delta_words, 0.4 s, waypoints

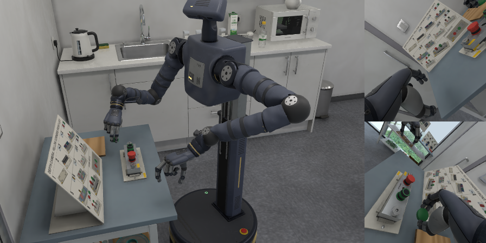R -330 796 1321, -16 97 -17, 1 -17 -99, 28, tips 15 23 125, 24 66 126, 6 67 125, -10 42 56, -22 42 51. L -62 775 983, -25 94 -25, 95 29 13, 66, tips 15 -6 125, 24 -87 125, 7 -87 125, -10 -40 66, -21 -39 59. Base. Camera 897, -1 48 88, 100 2 0

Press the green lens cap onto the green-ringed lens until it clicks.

R right 68 up 10 near 35 tipaway 9 ccw 7 tipright 8 close 15t502519495i498490497m500491497r500501500l500500500 L right 0 open 1t500500500i500501500m500500500r500500500l500500500 B500500500
